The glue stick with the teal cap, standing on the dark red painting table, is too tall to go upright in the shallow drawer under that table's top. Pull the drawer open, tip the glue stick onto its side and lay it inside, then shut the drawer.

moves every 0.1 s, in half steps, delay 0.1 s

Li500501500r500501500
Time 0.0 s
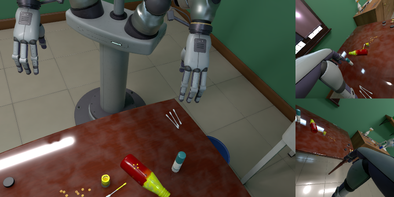C548 R429640409501600500498500400105t516488636i528615637m505616638r482616634 L546628384500600499502501600106t517512636i528385637m506384638r482384634

R503510501502504492500t500506501i499494501m500494500r501494500 L504506492499498503500t500494501i499506501m500506500r501506500
R508526497504508481500t500511501i499489501m500488500r501488500 L514516481498492511500t500489501i499511501m500512500r501512500
R512544497507512468500t500511501i499488500m500488500r501488500 L523526467495488518500t500488501i499513500m500512500r501512500
R517556496509516460500t500512500i499490500m500488500r501489500 L529532458494484523500t500488500i499511500m500512500r501512500
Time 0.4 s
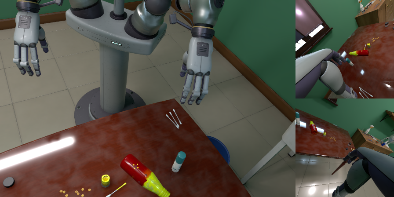C548 R431645409514599503493504400090t517498637i527604638m505605638r483605634 L549631380493600497497503600090t517502637i527396638m506395638r483395634

R517562493510522454500t500511500i499490500m500488500r501489500 L532538454495482528500t500495500i500501500m500501500r500505500
R520562494510524454500t500511500i499489500m500488500r501489500 L532538454493484529500t500481500i499509501m500506500r500504500
R520562494508524456500t500511500i499490500m500488500r501489500 L530536455492484527500t500498500i500503500m500503500
R519562492508526456500t500509500i499491500m500495500r500495500 L529536458492484530500t500488500i499507500m500506500
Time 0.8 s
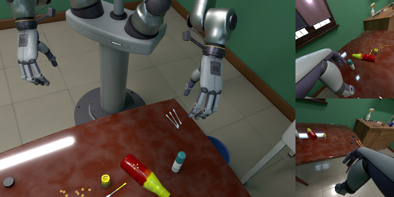C548 R437658407547588505479517404062t517512637i526591638m505590638r485591634 L554640370473596491484505599068t517487637i526405639m505402638r484402634

R519560492507528457500t500502500i500496500m500496500r500495500 L528536459492486530500t500507499i500498499m500501500
R520560491506530459500t500502500i500497500m500498500 L526536463492486530500
R522562490506532459500t500503499i500497499m500497499 L523536463490486531500
R522560490504532461500t501513498i499491499m500495499 L521534466490488531500t500503500
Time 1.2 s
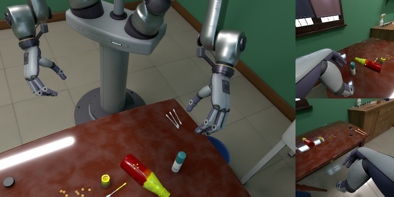C548 R442670405572569496466530411053t517516637i526586638m506586638r485587634 L559648361453586481473507596074t517493637i527403638m506403638r484402634

R524560489504534461500t500502500i500498500m500499500 L518534470490490531500
R527560486504536463500t500497500i500503500 L515534473490490531500
R530562484502540467500t499494501 L514536474490490531500
R532562483498542470500m500501500 L511534478490490531500
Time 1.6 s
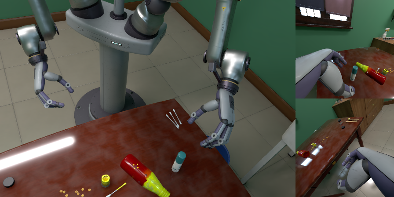C548 R448682401585547475453544423050t517518637i526585638m506585638r485587634 L561654355436571471465506593075t517494637i527403638m506403638r484402634

R534560479494544473500m500501500 L508534480490490531500
R534558475490544478500 L506532481490492531500
R537556470486546483500 L505532482490494531500
R536552468482546488500 L501530484490494531500
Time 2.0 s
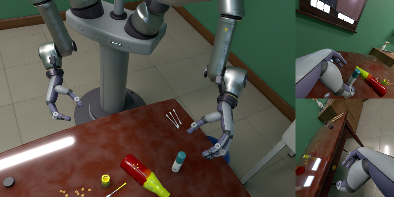C548 R455694395578530445438548438052t516517637i526586638m506586638r485587634 L562661350423552462458504591075t517494637i527403638m506403638r484402634

R538546467475544493500 L501530487490494531500
R535540466471544496500 L498530489488496532500
R529532468469538497500 L497528492489496530500
R524524474470532499500 L497524495491496526500
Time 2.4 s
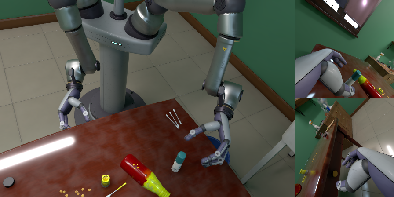C548 R461703387558513419423540451052t516517637i526586638m505586638r485587634 L562666348415530456455502589075t517494637i527403638m506403638r484402634

R518516480476524500500 L495516496492498520500
R513510487482516498500 L496514498494500516500
R506504491489510498500 L496506498497500509500
L499502498
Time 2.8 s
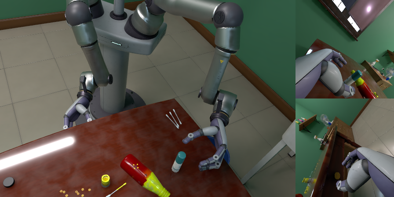C548 R463705384547500411417534456052t516517637i526586638m505586638r485587634 L561668347413517454454500589075t517494637i527403638m506403638r484402634

R502500499
hold
Rt500501500r500499500 Lt500499500i500501500m500501500
R503500493t500506500i500495500m500495500r500495500 L493500497t500493500i499507500m500506500r501506500
R506502481 L483500492t500488500i499512500m500512500r501511500
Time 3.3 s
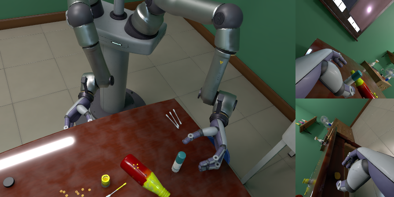C548 R464705383546500411417534457051t516517637i526586638m505586638r485586634 L561668347413517454454500589074t517494637i527404638m505404638r484402634

R513502469m500495500r500495500 L470502489t500488500i499512500m500512500r501512500
R519502460t500504499m500499500 L463504484t500489500i499510500m500510500r501511500
R519500460t501514497i499493499m500496499 L464504483t500491499m500503499
R515502465500500500500t500503500i500499500m500499500 L470504484t500501500i500502500m500502500r500502500
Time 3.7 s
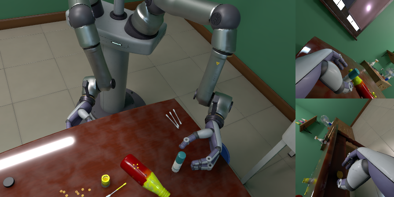C548 R467705376546500411417534456039t517524637i525581638m506580638r486580634 L554669344413517455454500589045t517479637i525418638m505418638r485417634

R514500474t501508498i500495499m500496499 L475504488t500499500i500501500m500502500r500502500
R511500480t499493502i500502501m500501501 L482504491t501489498i499508498m500505499
R507500488t500493501 L488502493t500499500i500501500m500501500
Lt500493499i500504499m500503499
